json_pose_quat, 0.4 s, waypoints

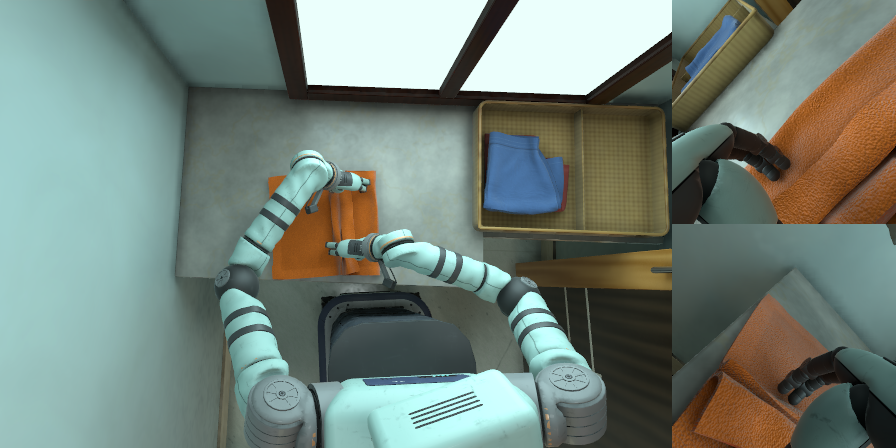R 348 104 762, 1 5 -100, 18 98 5, 60, tips 13 3 104, 18 76 105, 3 76 105. L 507 94 762, 0 5 -100, -3 100 5, 61, tips 13 -3 104, 18 -76 105, 3 -76 105. Base. Camera 280 139 1989, 11 -1 -99, -5 -100 0
{"right": {"position": [0.348, 0.104, 0.762], "rotation": [0.003, 0.093, 0.995, 0.026], "gripper": 0.060, "thumb": [0.013, 0.003, 0.104], "index": [0.018, 0.076, 0.105], "middle": [0.003, 0.076, 0.105]}, "left": {"position": [0.507, 0.094, 0.762], "rotation": [0.000, -0.015, 1.000, 0.027], "gripper": 0.061, "thumb": [0.013, -0.003, 0.104], "index": [0.018, -0.076, 0.105], "middle": [0.003, -0.076, 0.105]}, "base": [0.000, 0.000, 0.000]}

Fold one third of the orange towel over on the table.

{"right": {"position": [0.347, 0.084, 0.762], "rotation": [0.002, 0.093, 0.995, 0.026], "gripper": 0.061, "thumb": [0.013, 0.002, 0.104], "middle": [0.004, 0.076, 0.105]}, "left": {"position": [0.506, 0.073, 0.762], "rotation": [0.000, -0.015, 1.000, 0.026], "thumb": [0.012, -0.002, 0.104]}}
